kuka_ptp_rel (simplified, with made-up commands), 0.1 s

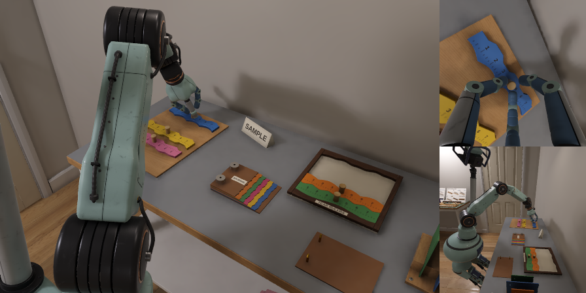R joints -36 38 77 -32 42 119, 565 340 44, 41 -2 -91, 41 -89 21, 24, tips 0 -18 147, 18 10 147, -18 10 147. Torso joints 207. Base. Camera -214 -358 665, 64 48 -60, 59 -81 -2

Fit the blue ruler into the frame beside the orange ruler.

PTP_REL {A1 0.00, A2 0.20, A3 -0.06, A4 -0.09, A5 -0.13, A6 0.12}
GRIP(14.6)
SET_thumb({thumb_x 0.0, thumb_y 2.2, thumb_z 0.0})
SET_index({index_x -1.5, index_y -0.9, index_z 0.1})
SET_middle({middle_x 2.1, middle_y -0.6, middle_z 0.1})
